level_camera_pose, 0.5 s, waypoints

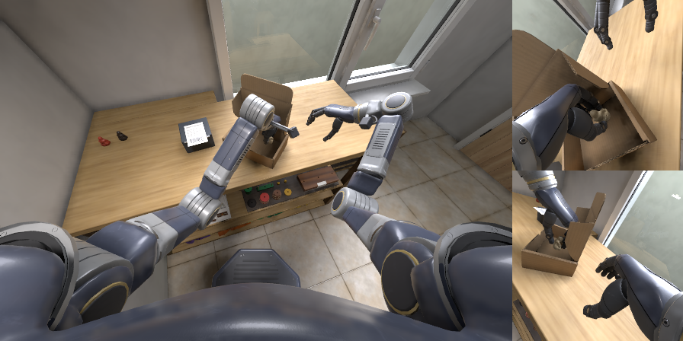R 235 472 476, -35 93 5, -65 -28 70, 72, tips 15 3 124, 21 90 126, 4 90 126, -13 91 121, -27 93 108. L 47 492 454, -11 99 6, -47 0 -88, 19, tips 16 -29 124, 21 -65 126, 4 -61 125, -12 -58 121, -27 -60 109. Base. Head 0 58. Camera 1377, 0 85 53, 100 0 0
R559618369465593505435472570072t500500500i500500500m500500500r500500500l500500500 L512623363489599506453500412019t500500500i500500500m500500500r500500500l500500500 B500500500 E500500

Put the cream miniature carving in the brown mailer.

Rl500499500 L512636363489599506453500412005t501490497i499508498m500503499r500499500 E499500
